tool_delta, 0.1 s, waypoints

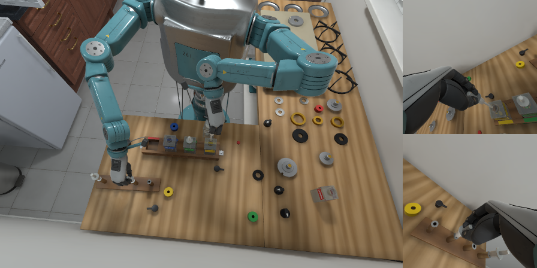R -280 770 174, 0 100 0, -22 0 -98, 0, tips 16 38 124, 24 57 125, 7 49 125. L 45 643 325, -1 100 -2, -30 2 95, 0, tips 15 -37 124, 25 -52 126, 7 -52 126. Base. Camera 893, 1 90 43, 100 -1 0

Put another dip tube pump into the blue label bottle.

R500500500500500500499t500504499i500497499m500499500 L500502560498498500499t501492498i498504498m500504498 B500500500
